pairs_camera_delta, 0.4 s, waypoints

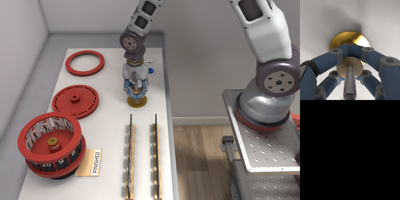R -51 -28 1064, 0 70 72, 100 7 -6, 0, tips 19 -5 146, 18 6 146, -18 5 146, -18 -5 146. Base. Camera 807, 0 -70 -72

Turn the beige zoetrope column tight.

position x=+0 y=-1 z=-1 rotation rx=+0.2 ry=-0.1 rz=+0.0 grip=+9 thumb thumb_x=-1 thumb_y=-11 thumb_z=+1 index index_x=+0 index_y=+10 index_z=+0 middle middle_x=+0 middle_y=+10 middle_z=+0 ring ring_x=+0 ring_y=-10 ring_z=+0 | base forward=+0 left=+0 turn_left=+0.0
